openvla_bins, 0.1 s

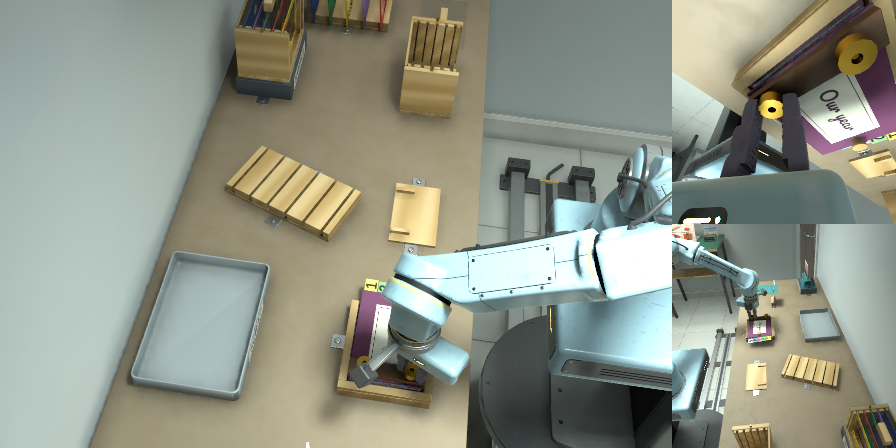R 100 200 1113, -3 62 79, -81 -47 34, 20. Camera 1859, 3 -62 -78

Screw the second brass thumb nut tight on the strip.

129 127 129 127 154 161 0
